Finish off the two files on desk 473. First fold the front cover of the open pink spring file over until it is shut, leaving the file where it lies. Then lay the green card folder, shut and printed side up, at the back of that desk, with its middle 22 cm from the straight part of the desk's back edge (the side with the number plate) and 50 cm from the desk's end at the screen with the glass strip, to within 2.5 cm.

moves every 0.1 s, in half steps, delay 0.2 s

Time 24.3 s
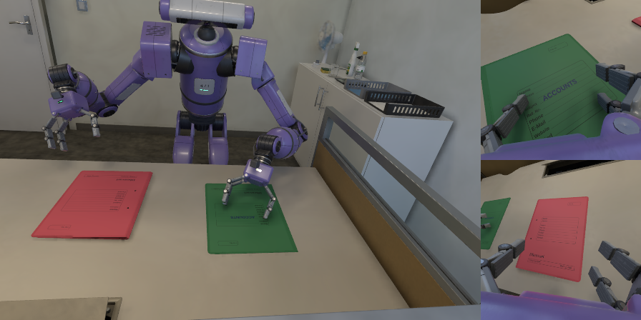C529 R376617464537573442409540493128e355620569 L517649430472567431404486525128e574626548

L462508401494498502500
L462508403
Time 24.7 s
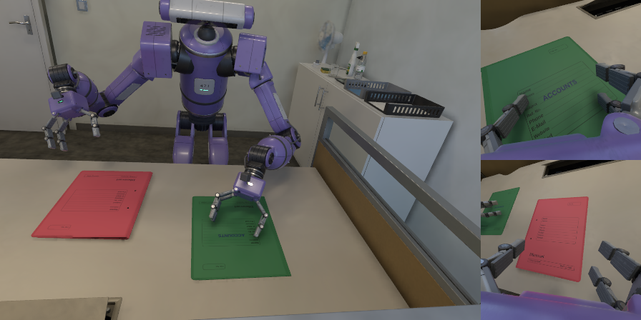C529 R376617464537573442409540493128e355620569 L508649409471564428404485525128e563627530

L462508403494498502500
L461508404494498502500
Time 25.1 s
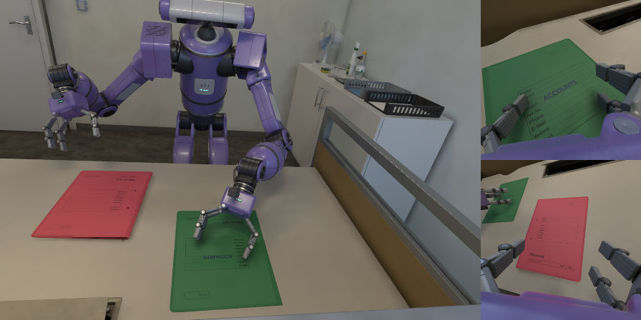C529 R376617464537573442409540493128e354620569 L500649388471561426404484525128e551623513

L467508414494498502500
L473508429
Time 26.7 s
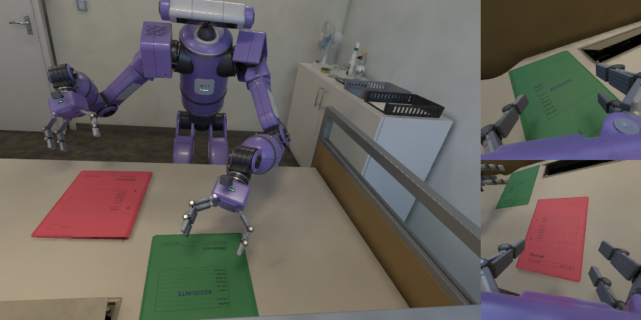C529 R376617464537573442409540493128e354620569 L495629377470556423404484525128e545613499

L502492506
hold
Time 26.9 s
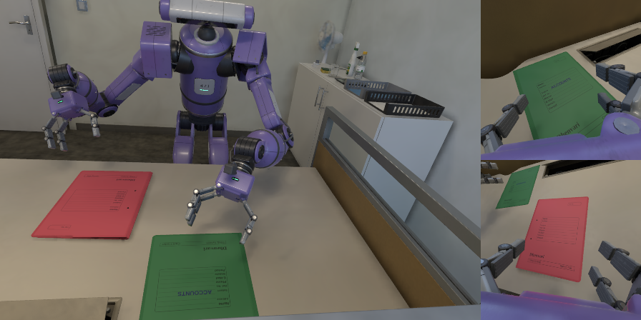C529 R376617464537573442409540493128e354620569 L497625381470556423405484525128e548614502

hold
hold
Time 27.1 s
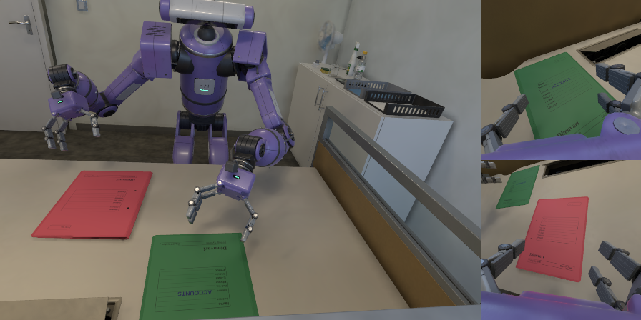C529 R376617464537573442409540493128e355620569 L497624381470556423405484525128e549614502

L500500500
hold
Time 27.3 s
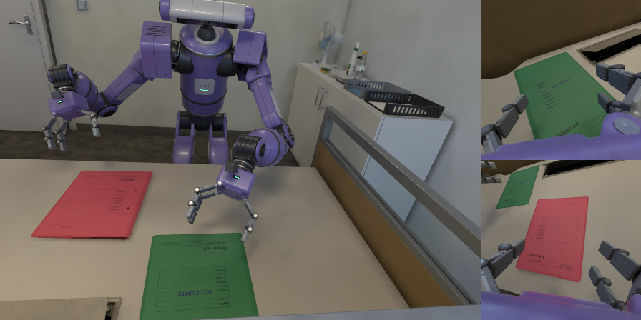C529 R376617464537573442409540493128e355620569 L497624381470556423405484525128e549614502

hold
hold
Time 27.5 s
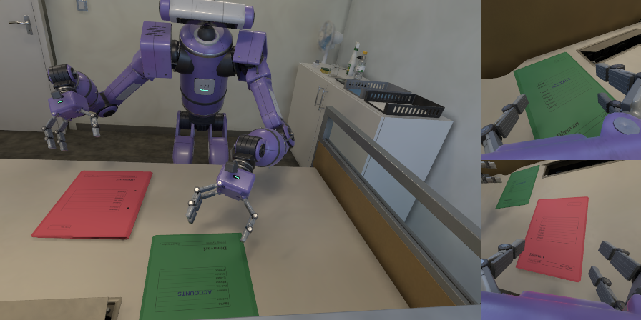C529 R376617464537573442409540493128e355620569 L497624381470556423405484525128e549614502

hold
hold
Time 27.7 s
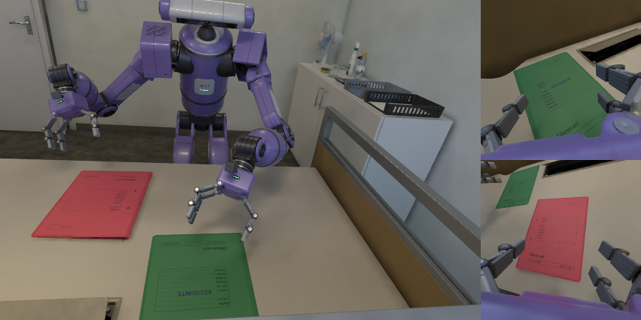C529 R376617464537573442409540493128e355620569 L497624381470556423405484525128e549614502

hold
hold
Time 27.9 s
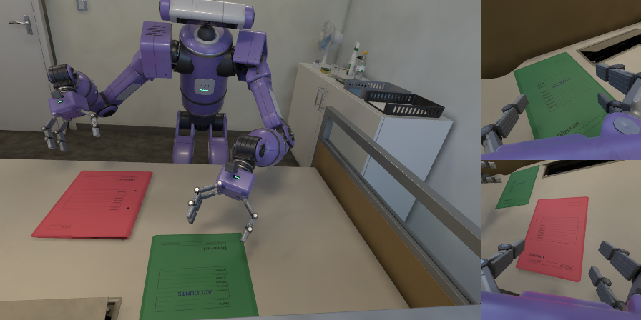C529 R376617464537573442409540493128e355620569 L497624381470556423405484525128e549614502

done
